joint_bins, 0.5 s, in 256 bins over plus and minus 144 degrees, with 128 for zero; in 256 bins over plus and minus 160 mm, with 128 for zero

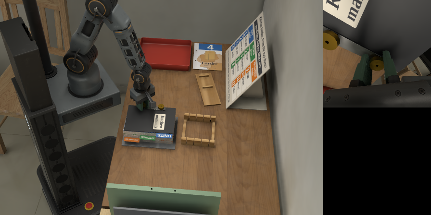R joints 46 17 145 1 18 -146, 246 -188 96, 0 1 -100, -99 -16 0, 24. Torso joints 519. Base. Camera -314 -1380 1464, 33 60 -73, 88 -48 0

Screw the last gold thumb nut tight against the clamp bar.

128 128 128 127 128 186 0 128 128 128 128
